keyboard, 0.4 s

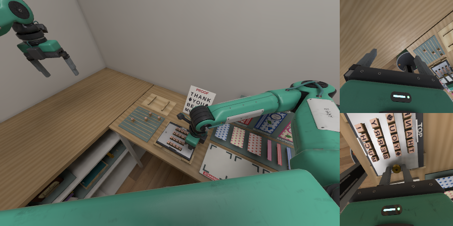R 111 524 246, 0 100 0, 55 0 83, 32. L -478 265 458, 0 100 0, 99 0 12, 110. Camera 563, 0 76 65, 100 0 0

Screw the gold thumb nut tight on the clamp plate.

R> q47 l1
